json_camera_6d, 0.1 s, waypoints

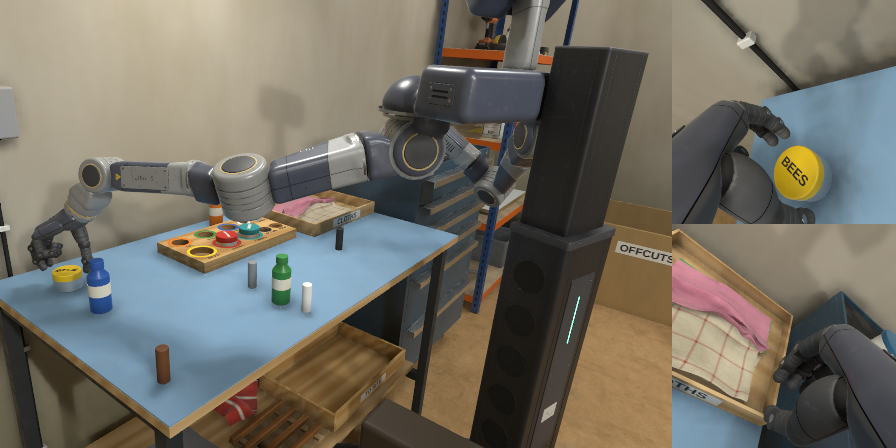R 117 -172 1509, -14 89 44, -75 -39 54, 24, tips 15 27 124, 21 66 125, 4 66 125, -12 67 122, -27 69 109. L -561 85 991, -7 94 34, 99 10 -8, 74, tips 15 -2 125, 24 -91 126, 7 -92 125, -10 -40 66, -22 -39 60. Base. Camera 501, 7 -94 -33
{"right": {"position": [0.117, -0.172, 1.509], "rotation": [-0.651, 0.248, -0.717, -0.745, -0.387, 0.543], "gripper": 0.024, "thumb": [0.015, 0.027, 0.124], "index": [0.021, 0.066, 0.125], "middle": [0.004, 0.066, 0.125], "ring": [-0.012, 0.067, 0.122], "little": [-0.027, 0.069, 0.109]}, "left": {"position": [-0.561, 0.085, 0.991], "rotation": [0.109, -0.327, 0.939, 0.992, 0.103, -0.079], "gripper": 0.074, "thumb": [0.015, -0.002, 0.125], "index": [0.024, -0.091, 0.126], "middle": [0.007, -0.092, 0.125], "ring": [-0.010, -0.040, 0.066], "little": [-0.022, -0.039, 0.060]}, "base": [0.000, 0.000, 0.000]}

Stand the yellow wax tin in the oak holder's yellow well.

{"right": {"position": [0.117, -0.172, 1.509], "rotation": [-0.651, 0.250, -0.717, -0.744, -0.396, 0.538], "gripper": 0.023, "thumb": [0.015, 0.027, 0.124], "index": [0.021, 0.066, 0.125], "middle": [0.004, 0.066, 0.125], "ring": [-0.012, 0.067, 0.122], "little": [-0.027, 0.069, 0.109]}, "left": {"position": [-0.562, 0.097, 0.996], "rotation": [0.111, -0.320, 0.941, 0.991, 0.101, -0.082], "gripper": 0.074, "thumb": [0.015, -0.002, 0.124], "index": [0.024, -0.091, 0.126], "middle": [0.006, -0.092, 0.125], "ring": [-0.010, -0.041, 0.065], "little": [-0.021, -0.039, 0.059]}, "base": [0.000, 0.000, 0.000]}
